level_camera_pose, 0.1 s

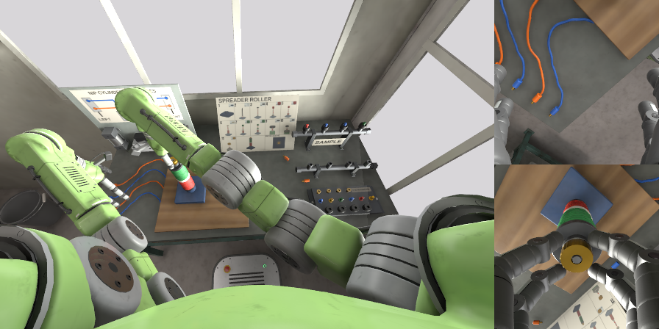R -274 548 360, -1 100 0, -68 0 74, 22, tips 18 -19 146, 18 19 146, -18 19 146, -18 -19 147. L -492 594 272, 4 100 4, 71 0 -71, 126, tips 18 74 147, 18 -74 147, -18 -74 147, -18 74 147. Base. Camera 836, 0 85 53, 100 0 0
R432637340499600500432500574022t500500500i500500500m500500500r500500500 L377649318504600504571500429126t500500500i500500500m500500500r500500500 B500500500

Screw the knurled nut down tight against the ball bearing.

R432637340499600500409499541022m500501500
